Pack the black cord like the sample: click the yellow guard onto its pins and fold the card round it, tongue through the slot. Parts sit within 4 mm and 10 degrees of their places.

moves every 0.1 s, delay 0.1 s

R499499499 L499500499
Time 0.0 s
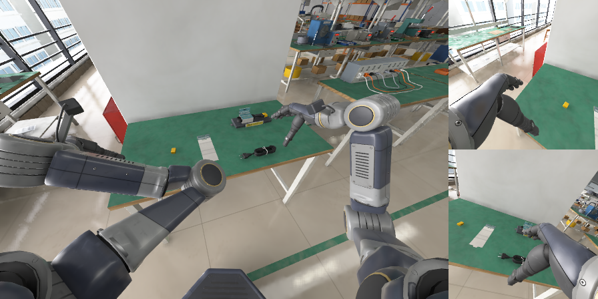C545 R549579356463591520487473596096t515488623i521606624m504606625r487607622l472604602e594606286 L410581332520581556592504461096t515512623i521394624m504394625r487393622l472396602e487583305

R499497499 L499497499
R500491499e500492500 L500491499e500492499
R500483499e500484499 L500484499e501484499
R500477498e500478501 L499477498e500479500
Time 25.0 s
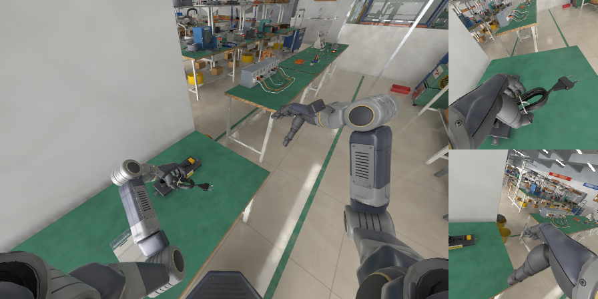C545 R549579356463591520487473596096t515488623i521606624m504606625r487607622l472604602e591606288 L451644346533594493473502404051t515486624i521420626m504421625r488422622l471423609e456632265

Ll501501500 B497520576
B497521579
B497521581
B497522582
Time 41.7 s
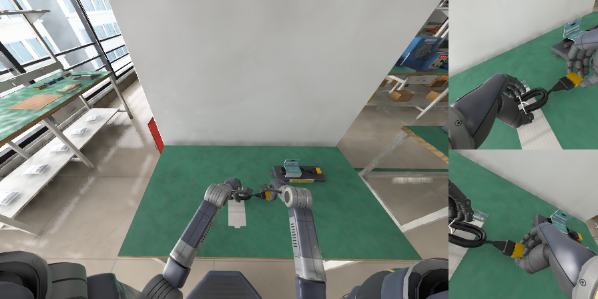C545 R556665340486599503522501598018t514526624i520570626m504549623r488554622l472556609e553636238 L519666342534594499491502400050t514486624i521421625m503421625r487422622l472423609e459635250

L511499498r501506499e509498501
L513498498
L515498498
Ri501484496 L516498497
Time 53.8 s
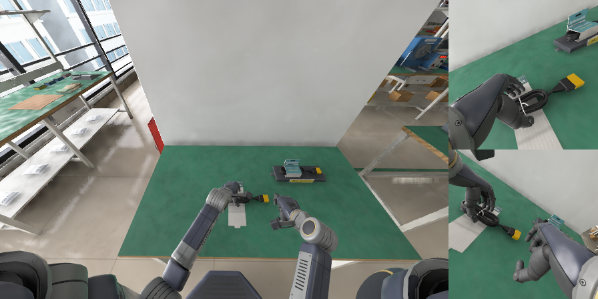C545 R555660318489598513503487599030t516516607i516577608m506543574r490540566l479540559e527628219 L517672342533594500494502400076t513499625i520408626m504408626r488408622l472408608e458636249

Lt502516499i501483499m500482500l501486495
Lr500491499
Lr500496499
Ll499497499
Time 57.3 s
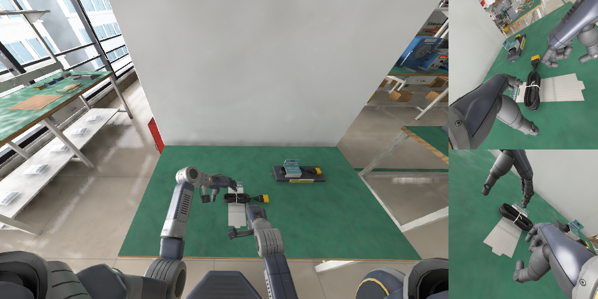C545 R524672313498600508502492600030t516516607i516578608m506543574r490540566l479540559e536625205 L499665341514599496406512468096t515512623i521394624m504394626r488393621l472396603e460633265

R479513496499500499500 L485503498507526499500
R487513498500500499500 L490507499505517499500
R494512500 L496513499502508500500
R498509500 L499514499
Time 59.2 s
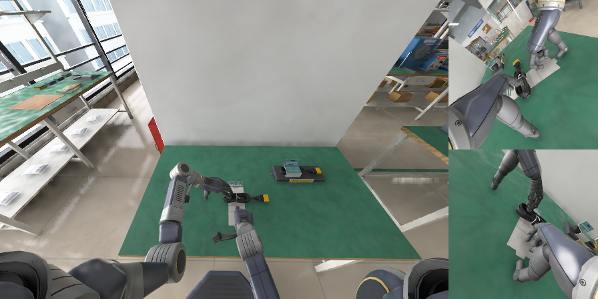C545 R516680313501600507502493600029t516516607i516578608m506543574r490540566l479540559e535625208 L493672342519598501402519503096t514521619i521395624m505389624r488393621l472396603e459631271

R501504500500500500500t501499501 Lt499506497i499496499
Lt499504498
Lm500503501
Li500501500
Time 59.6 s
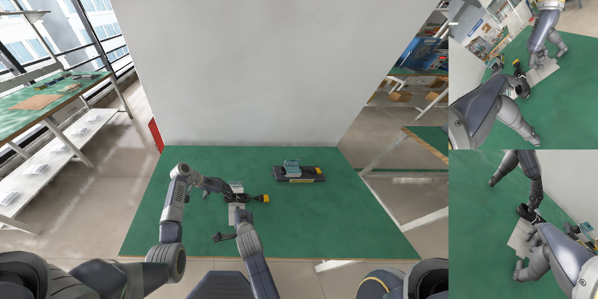C545 R516679313501600507502493600029t516516607i516578608m506543574r490540566l479540559e535625208 L493672342519598500402519502096t514524618i520391623m504387623r488393621l472396603e459631271

Lt500504498i500501500
hold
Li499500500m500503501
Li499500500m500502501
Li500501500
Rt501498500 Li500501500m500502501
R501503502
R501503504
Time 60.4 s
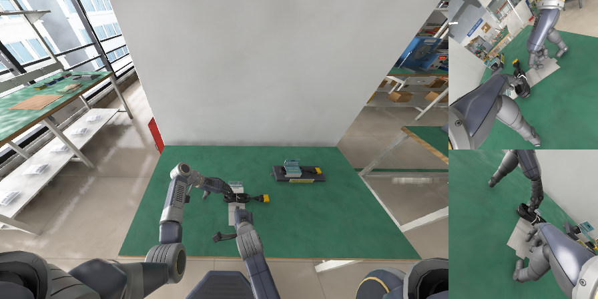C545 R516679313501600507502493600030t516516607i516578608m506543574r490540566l479540559e535626208 L493672341519598500402519502096t514525618i520391622m504385622r488393621l472396603e459631271

R500502505 Lm500503501r500500501
R500502505 Li500501500
R501502504 Lr499501501
R501501502t500501500 Lm499503502
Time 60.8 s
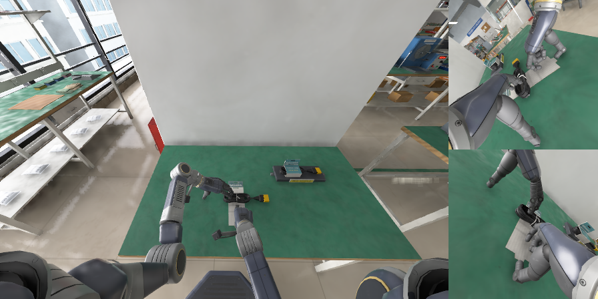C545 R516679315501600507502493600031t517515607i516578608m506543574r490540566l479540559e536627210 L493672341518598500402518502096t514525617i520390622m504385622r488392622l472396603e459631271

R501499501 Li500501500r499502500
R501498501 Lr499501499
R501496501 Lm500502501r500500499
R500494501t499501499 Lm500503501
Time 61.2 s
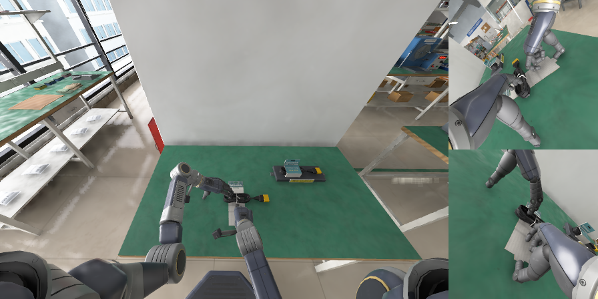C545 R516679315501600507502493600030t517515608i516578608m506543574r490540566l479540559e536627210 L493672341518598500402518503096t514526617i520390621m504384622r487393621l472396603e459631271

R500491502500499500500 Lm500504501r501501500
R501489503 Li500501500r501501501
R501485506 Li500500499r501502502
R500482508501500500500 Lm500505502r501503502
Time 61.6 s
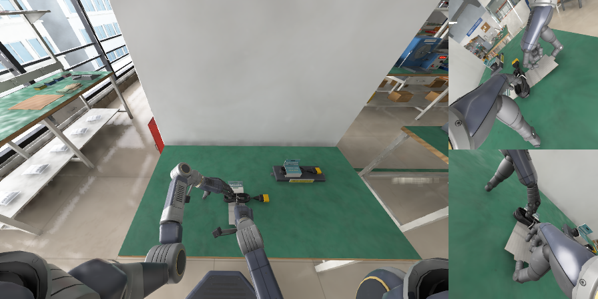C545 R516675316501600507501493600030t516515607i516578608m506543574r490540566l479540559e537628211 L493672341518598500402518502096t514526617i520390621m504384622r488393621l472396603e459631271

R500481511503500500500t499502499
R501481513506500500500 Li499497499
R501483515508500500500
R500484516510500500500 Lm500505502r500502501
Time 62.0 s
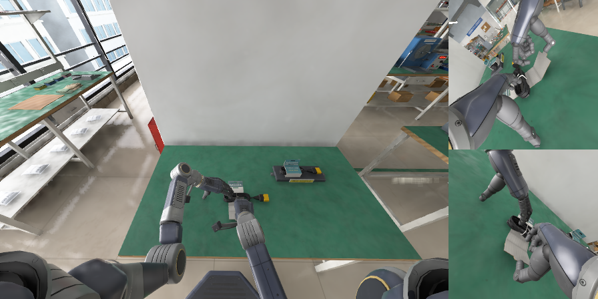C545 R516667321501599513501487599029t516516607i516578608m506543574r490540566l479540559e538629214 L493672341518598501402518502096t514526617i520388620m504384622r488393622l472396603e459631270

R501487518511500500500 Lm500506502r500501501
R501491519512500500500t501500500
R501496517511500500500 Lm500507502r500501500
R500499514509500500500 Lm500508502r500501500
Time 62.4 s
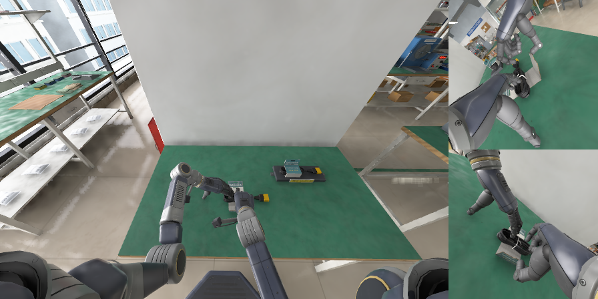C545 R516662330501595530501470595029t516517607i516578608m506543574r490540566l479540559e539630215 L493672341518598501402518502096t514526617i519387619m504384622r488392622l472396603e459631270

R500500508 Lr500499500
hold
hold
Lm500509502r500499500
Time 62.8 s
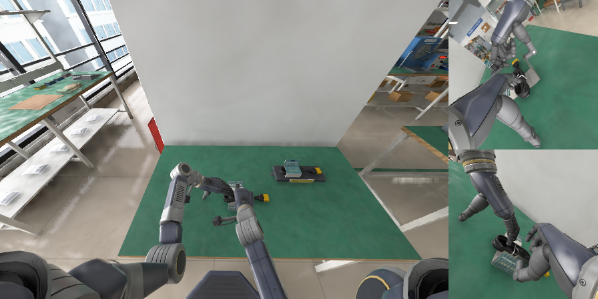C545 R516662332501594534501466594029t516517607i516578608m506543574r490540566l479540559e539630216 L493672341518598501402518502096t514526617i519387619m504384622r487391622l472396603e459631270

hold
Lr500499500
Rt500499500 Lr500499500
R501500500
Lm501509503r499499500
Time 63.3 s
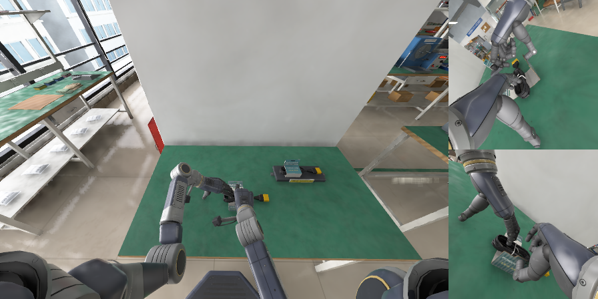C545 R516662332501594534501466594030t516516607i516578608m506543574r490540566l479540559e539630215 L493672341518598500402518502096t514526617i519387619m503384621r487390622l472396603e459631270

hold
Lr499499500
Lm501510503
R500501499i501495500
R501502498498500500500
R501503497496500500500i501495500 Lm501509502
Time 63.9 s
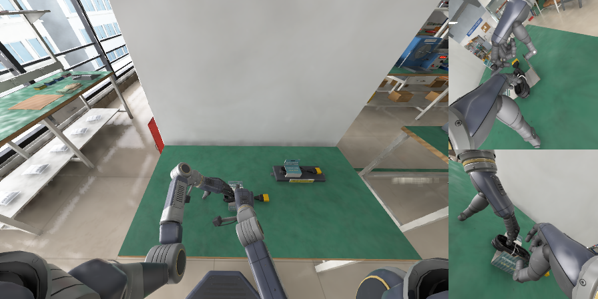C545 R517662332501594533501467594028t516516607i517574608m506543574r490540566l479540559e539630216 L493672341518598500402518502096t514527617i519387619m503384622r487388622l472396603e459631270

R500503497496500501500i500495500 Lr500499500
R501503498496500500500i500495500
R501503498496500500500i500495500
R501504497496500500500i501495500
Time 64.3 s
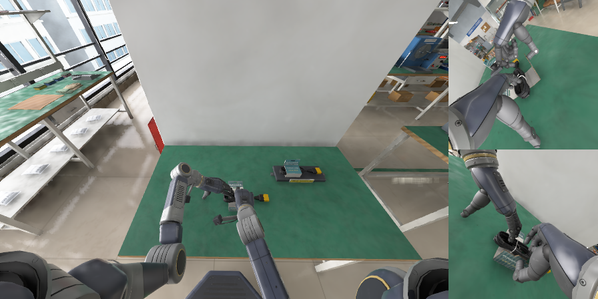C545 R517664330501597526501474597024t516516607i517567608m506543574r490540566l479540559e540631217 L493673341518598500402518502096t514527617i519387619m504384621r486387621l472396603e459631270

R501504497496500500500i501495500
R501503497496500500500i501495500
R501503497496500500500i500495500 Lm501508502
R501503497496499500500i500495500 Lr499501501
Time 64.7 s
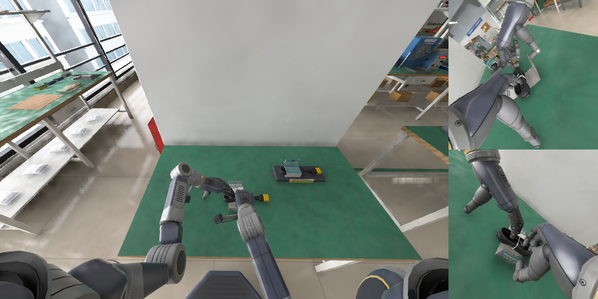C545 R517666329501598520501480598021t516516607i518561608m506543574r490540566l479540559e541632219 L493673341518598500402518502096t514527617i519387619m504384621r486387621l472396603e459631270

R501504497495499500500i501495500
R501503498495500500500i501495500 Lm501507502
R500503498496500500500i501495500
R501504497496500500500i500495500
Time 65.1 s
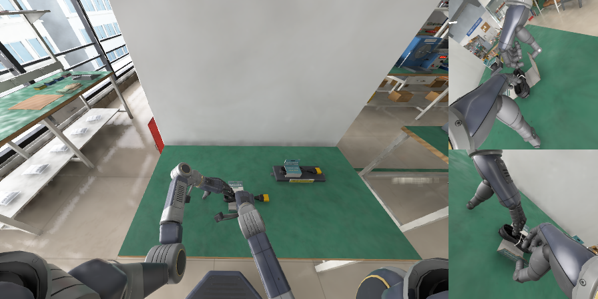C545 R517667328501599514500486599019t516516607i519555608m506543574r490540566l479540559e543633222 L493673341518598500402518502096t514527617i519387619m504384621r486387622l472396603e459631270

R501504497496500500500t500501500i500499500
R501503497496500500500t500505499i500498498m500500499r500500499
R500503497496500500500t500508498i501495496m500500497r500500497l500500497 Lr500502501
R500502498t501511497i502492495 Lm501506502
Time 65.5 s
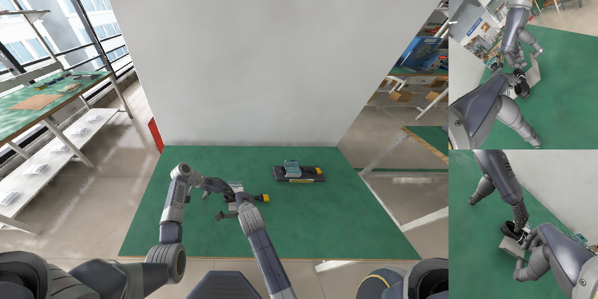C545 R517669327500600508500492600012t516520606i519551606m507543573r490540565l479540558e544634224 L493673341518598500402518502096t514527617i519387619m504384621r486387622l472396603e459631270

R501500499499500500500t501508498m500500497r500500497
Rt501507499i500494498m500500497r500500497l501500498
R500500500t501507499i500494499m500500497r500500497l501501498
R500498501t501507499m500500497r500500497l500501498 Lr500503501
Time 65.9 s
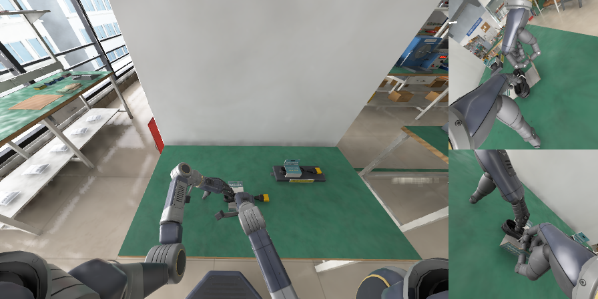C545 R518669327500600507500493600000t517530605i521544603m507543569r490540561l479540555e544634224 L493673341518598500402518502096t514527616i519387619m504384621r486387622l472396603e459631270

R500495502499500500500t501507498i501495498m500500497r500500497l500500498
R499493504498500500500t500506497i501494496m500500497l500500498 Lm501505502
R499492505497500500500i502493494m500500497r500501498l500501498
R500492505497500500500i502492493m500500497l500501498 Lr500503502
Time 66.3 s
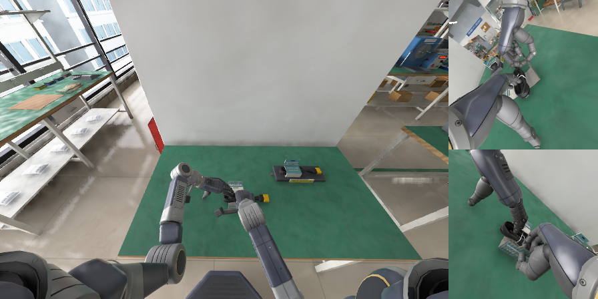C545 R518666329501600504500496600000t518533607i520546606m507544565r490540558l479541552e548635230 L493673341518598500402518502096t514527616i519387619m504384621r486387622l472396603e459631270

R500492506497500500500m500501498r500501499 Lm500505502
R500493507497500500500
R500494507497500500500m500501499r499501499
R500496508496500500500e526498534 Lr500504502
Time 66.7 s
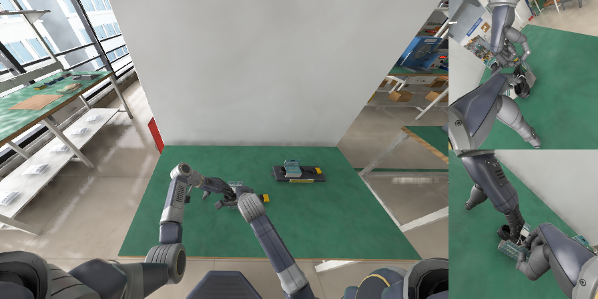C545 R518663331500600499500501600000t518533607i520546606m507545563r490541557l478541551e557636241 L493673341518598501402518502096t514527616i519387619m504384621r486387623l472396603e459631270

R500497509495500500500 Lm500504501
R501499510494500500500r500501499
R500499510492500500500
R500499509491500500500
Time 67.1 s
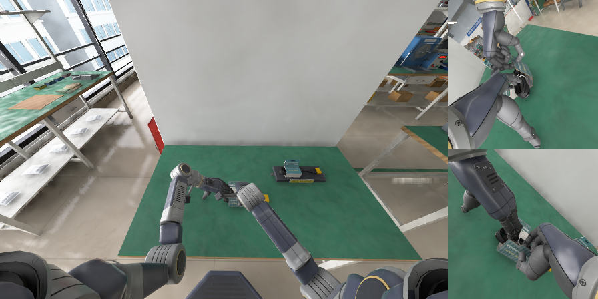C545 R518663335501599488501512599000t518533607i520547606m507545563r490542556l478541551e566634257 L493673341518598501402518502096t514527616i519387619m503384621r486387623l472396603e459631270

R500500508491500500500
R500500505494500500500 Lm500503501
R500500502
hold
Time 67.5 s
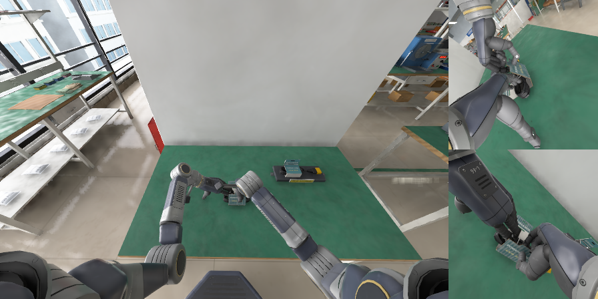C545 R518663337501598481501519598000t518533607i520547606m507545563r490542556l478541551e569631266 L493673341518598501402518502096t514527616i519387619m503384621r486387623l472396603e459631270

hold
Rt500502500i501495497 Lm500502501
Rt499500500i500499500
Rt500498500i500501500 Lr500504502
Rt500497500i499503500 Lr500505502
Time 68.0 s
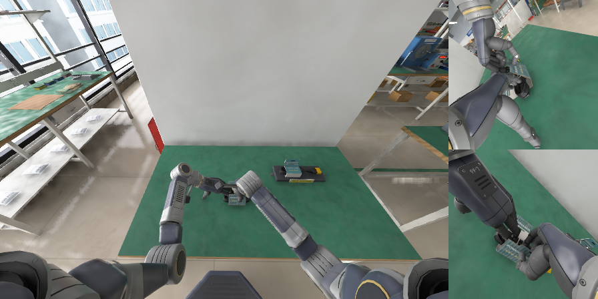C545 R518663337501598481501519598000t517532607i520547607m507545563r490542556l478541551e569631266 L493673341518598501402518502096t514527616i519387619m503384621r486387623l472396603e459631270

Rt500496500i499504500
Rt500493500i498512502m500500502r500499502l500499502 Lm500502501r500505502
Rt499488501i497520502m500497504r500497503l501497503
Rt497486506i497522501m500499507r500499506l500498505 Lm500501501
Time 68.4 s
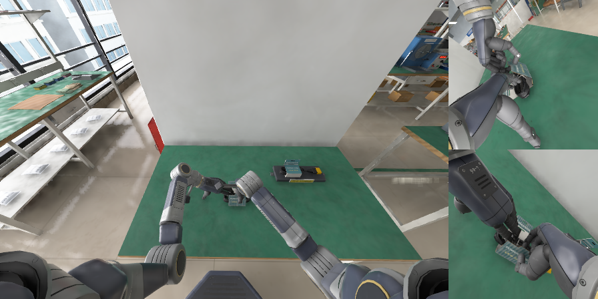C545 R518663337501598481501519598010t517526607i518556608m507545564r490541557l478541552e569631265 L493673341518598501402518503096t514527616i519387619m503384621r486387623l472396603e459631270

Rt498485513i497526511m500500506r500500504
Rt498477515i498527516m500501506r500500503l500500502
Rt499476509i500525512m499500505r500500502l501500502 Lr500506502
Rt501483502i500518503r500500502
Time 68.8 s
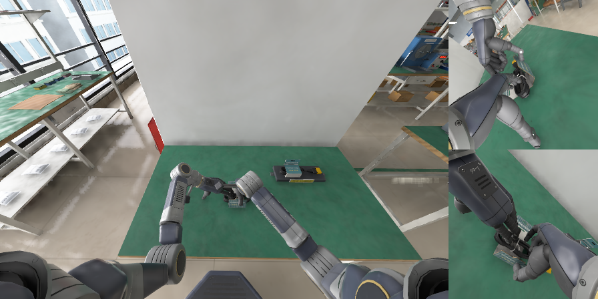C545 R518663337501598481501519598058t514497624i515596624m506543573r490540563l478539557e569631265 L493673341518598501402518503096t514527616i519387619m503383621r486387623l472396603e459631270

Rt501493499r500500502l501500502
Rt500496499i500504499r500500502 Lm500501501
Rr500500502l500500501
Rl500500501
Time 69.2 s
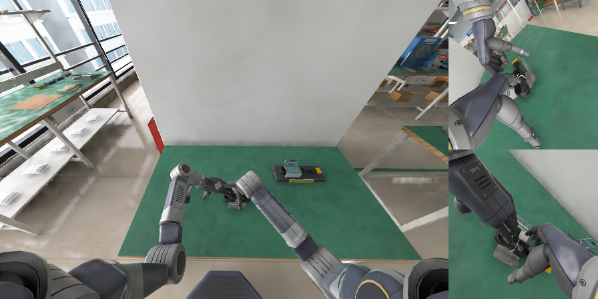C545 R518663337501598481501519598072t515488623i515605624m506543574r490540565l479539559e569631265 L493673341518598501402518503096t514527616i519387619m503383621r486387622l472396603e459631270

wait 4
Lm500501501r501506503
hold
hold
hold
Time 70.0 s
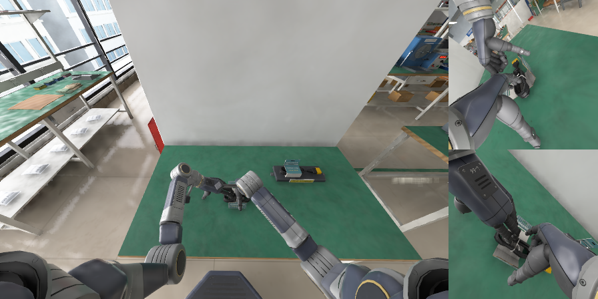C545 R518663337501598481501519598072t515487623i515606623m506543574r490540566l479539559e569631265 L493673341518598501402518503096t514527616i519387619m503383622r486388623l472396603e459631270

hold
Lr500505502
hold
hold
Lr500504502
hold
Lm500501501
hold
Lm500502501
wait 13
Lr500504502
hold
hold
hold
hold
hold
hold
hold
hold
hold
hold
hold
Lm500503502
Lr500503501
Lm500503501
hold
hold
Lr500501501
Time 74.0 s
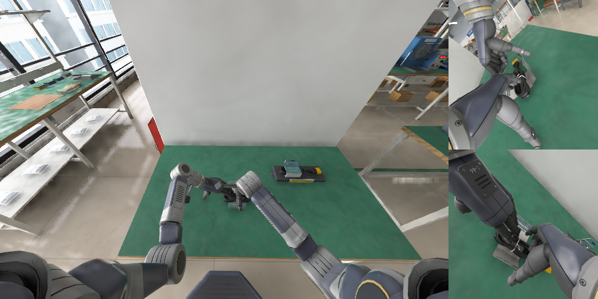C545 R518663337501598481501519598072t515487623i515606623m506543574r490540566l479539559e568631265 L493672341518598501402518503096t514527616i519387619m503383622r486388623l472396603e459631270

hold
hold
Lm500504502r501503501
hold
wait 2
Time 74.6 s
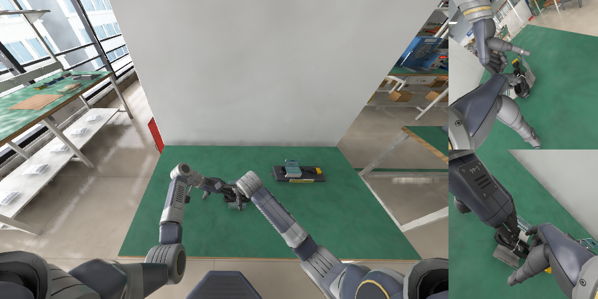C545 R518663337501598481501519598072t515487623i515606623m506543574r490540566l479539559e569631265 L493673341518598500402518502096t514527616i519387619m503382622r486387622l472396603e459631270

hold
Lr500503501
hold
hold
hold
hold
hold
hold
hold
hold
Lm500504501
hold
Lr500502501
hold
Lm500503502
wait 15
Lr501503501
hold
hold
Lm499503501
hold
hold
hold
hold
hold
hold
hold
hold
hold
Lm500503501
Lr500503501
hold
hold
hold
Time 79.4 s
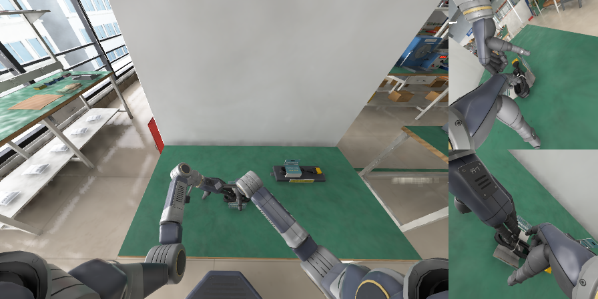C545 R518663337501598481501519598072t515487623i515606623m506543574r490540566l479539559e569631265 L493673341518598500402518503096t513527616i519387619m503382621r486386621l472396603e459631270

hold
hold
hold
hold
Lr500503501
hold
hold
hold
hold
hold
hold
hold
Lr500503501
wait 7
Lr500503501
hold
hold
hold
hold
hold
Lr500503500
hold
hold
hold
Lr500501500
Lm500504502
hold
hold
hold
Lm500505502r500501500
hold
hold
Lm500500501r500500499
Lm500500501
Lm500501500
Li500499499
Li500499499r500501500
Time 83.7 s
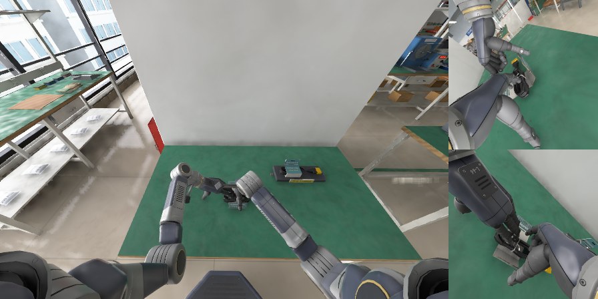C545 R518663337501598481501519598072t515487623i515606623m506543574r490540566l479539559e569631265 L493673341517598500402517502096t514528616i519386618m503380620r486388619l472396603e459631270

Li500499499m500502501
Li500499499
Li500498499r500500499
hold
hold
Lm500502501r500501500
hold
hold
hold
hold
hold
Lr500500499
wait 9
R499499499502500501500 L502496498
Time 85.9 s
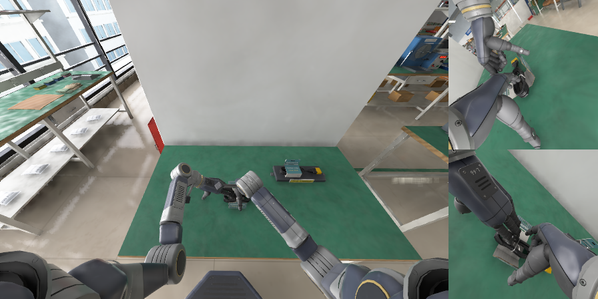C545 R518663337501598481501519598072t515487623i515606623m506543574r490540566l479539559e569631265 L493673341517598500402517502096t514528616i519384617m503379619r486388617l472396603e459631270

R499498499506500502500 L503489498
R499497498511500503500 L502486499
R498496497516501503500e490510461 L499488499
R497495497518501504500 L491494499
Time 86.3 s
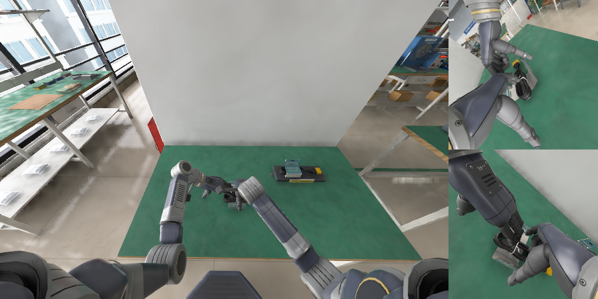C545 R517662337496600500501500600072t515487623i515606623m506543574r490540566l479539560e566634254 L493668340515599500401516502096t514528616i519384617m503381621r486388617l472396603e459631270

R496494498519501505500 L482500500
R496494499519501504500 L479505500
R497495499518501503500 L482508500
R498497498514501503500 L489509499
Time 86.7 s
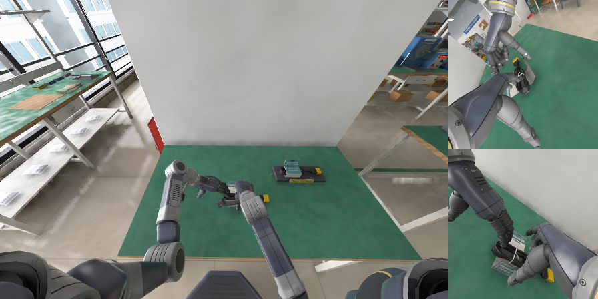C545 R516659338491597524503476597072t515487623i515606623m506543574r490540566l479539560e543635228 L486670341516599500401516502096t514528616i519384617m503381621r486388617l472396603e458631271

R499499498509500502500 L495508500
R501500499505500501500
L501501500
hold
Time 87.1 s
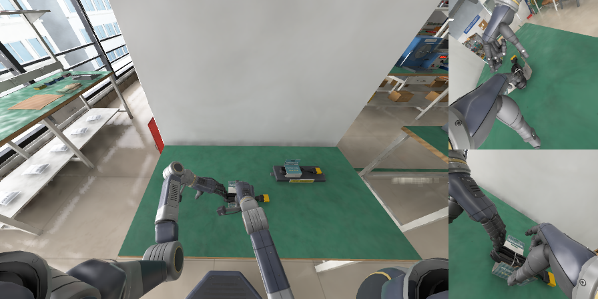C545 R515659338489594532503468595072t515487623i515606623m506543574r490540566l479539560e538632221 L484672341516599499401516502096t514528616i519384617m503381620r486388617l472396603e457631271

hold
hold
hold
hold
L501500499
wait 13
L500502499
L500503499
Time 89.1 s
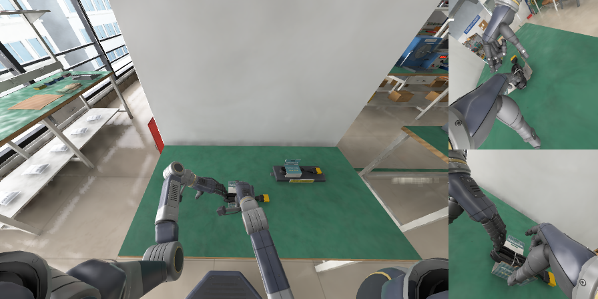C545 R515659338489594532503468595072t515487623i515606623m506543574r490540566l479539560e538632221 L485673341516599500401516502096t514528616i519384617m503380620r486388617l472396603e457631271

L500503499
hold
Lm500501501
hold
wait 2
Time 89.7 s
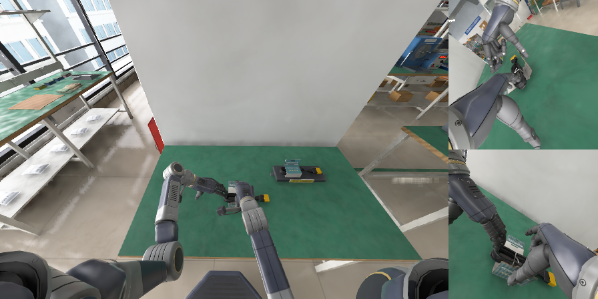C545 R515659338489594532503468595072t515487623i515606623m506543574r490540566l479539560e538632221 L485673341516599500401516502096t514528616i519384617m503378619r486388617l472396603e457631271

Lm500501501
hold
Lm500501500
hold
hold
Lm500501501
hold
hold
Lm500501500
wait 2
Lm500500501
Li499499499
hold
Li500499499m500501500
R500498503 Li500499499m500501500
R500497509
R501497515
